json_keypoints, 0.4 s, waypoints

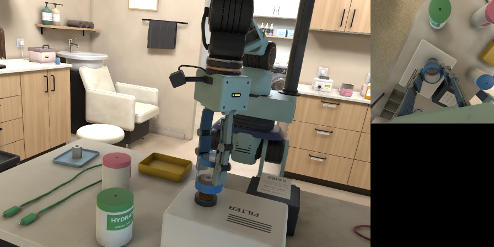R 697 24 1032, 0 0 -100, -69 -72 0, 52. Base. Camera 1230 146 1275, -91 -31 -28, -35 93 9
{"arm": {"points": [697.5, 24.4, 1152.2, 722.2, 50.6, 1032.2, 672.5, -1.6, 1032.2]}, "base": [0.0, 0.0, 0.000]}

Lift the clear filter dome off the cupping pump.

{"arm": {"points": [695.6, 70.5, 1199.1, 717.1, 93.3, 1079.0, 673.6, 47.8, 1079.1]}, "base": [0.1, -0.1, 0.000]}
